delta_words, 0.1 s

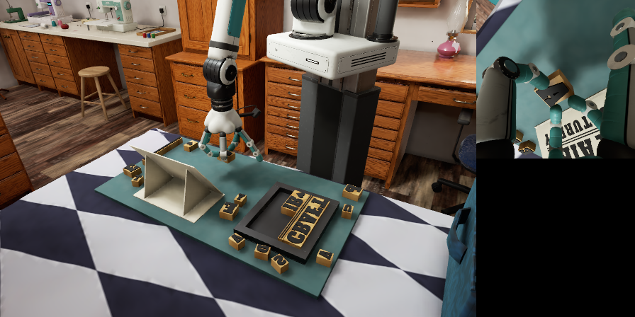R -56 492 838, 0 100 1, -60 0 -80, 36, tips 0 -27 133, 100 -33 139, 15 21 133, -15 21 133, -100 -33 139. Base. Camera 567, -2 52 86, 100 4 0

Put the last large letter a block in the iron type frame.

R right 31 near 49 ccw 1 close 14t500503498i500500500m500497499r501498499l500500500 B500500500
